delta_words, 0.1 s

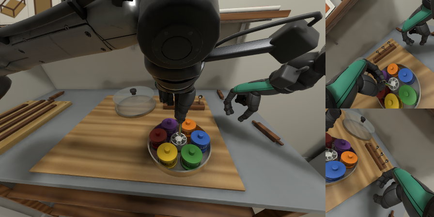R 234 233 284, 1 100 1, -41 -1 91, 23, tips 15 27 124, 23 66 125, 6 66 125, -10 40 66, -22 39 60. L 38 176 213, 1 100 4, -10 4 -99, 4, tips 15 -37 124, 24 -57 125, 7 -54 126, -10 -43 56, -22 -42 51. Base. Camera 328, -2 58 82, 100 4 0

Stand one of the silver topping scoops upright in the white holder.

R right 0 open 1t500500500i500500500m500500500r500500500l500500500 L left 1 down 19 away 2 tipright 1 close 4t499493498i499503499m500504498r500500500l500500500 B500500500
